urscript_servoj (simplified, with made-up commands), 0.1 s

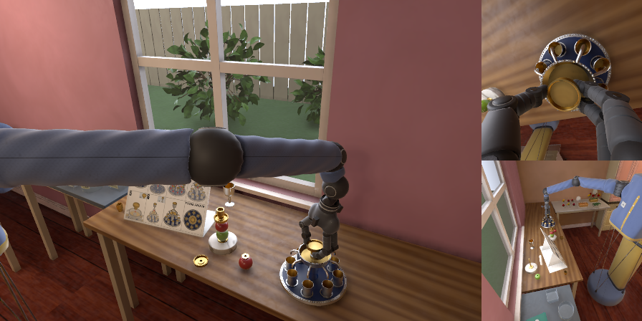R joints 90 61 -116 52 -68 27 -163, 771 -811 146, 3 20 -98, -40 -90 -19, 36, tips 0 -33 176, 15 25 176, -15 24 177. Torso joints 868. Base. Camera -63 -1069 898, 75 49 -44, 53 -85 -4
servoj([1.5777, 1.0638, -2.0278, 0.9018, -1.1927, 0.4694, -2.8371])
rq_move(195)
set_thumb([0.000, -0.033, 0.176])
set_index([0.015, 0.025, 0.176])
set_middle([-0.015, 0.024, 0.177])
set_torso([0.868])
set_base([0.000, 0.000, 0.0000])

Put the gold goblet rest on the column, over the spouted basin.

servoj([1.5783, 1.0634, -2.0287, 0.9008, -1.1941, 0.4673, -2.8361])
rq_move(192)
set_thumb([0.000, -0.035, 0.176])
set_index([0.015, 0.026, 0.176])
set_middle([-0.015, 0.026, 0.177])
set_base([0.000, 0.000, 0.0002])
